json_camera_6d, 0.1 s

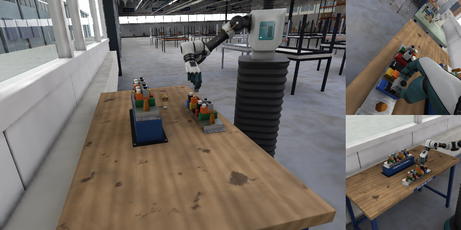R 130 -164 1204, 4 93 38, 25 36 -90, 21, tips 15 30 124, 23 66 125, 6 65 125, -10 43 56, -22 42 51. Base. Camera 1327, -4 -93 -37
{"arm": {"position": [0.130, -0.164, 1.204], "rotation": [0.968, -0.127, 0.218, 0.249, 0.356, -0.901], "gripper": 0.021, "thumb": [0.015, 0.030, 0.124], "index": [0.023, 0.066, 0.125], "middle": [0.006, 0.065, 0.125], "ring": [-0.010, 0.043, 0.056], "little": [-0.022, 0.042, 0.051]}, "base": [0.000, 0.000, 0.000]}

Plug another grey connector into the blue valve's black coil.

{"arm": {"position": [0.131, -0.155, 1.208], "rotation": [0.968, -0.132, 0.214, 0.248, 0.357, -0.901], "gripper": 0.006, "thumb": [0.019, 0.064, 0.109], "index": [0.021, 0.049, 0.119], "middle": [0.005, 0.047, 0.117], "ring": [-0.010, 0.043, 0.056], "little": [-0.021, 0.041, 0.051]}, "base": [0.000, 0.000, 0.000]}
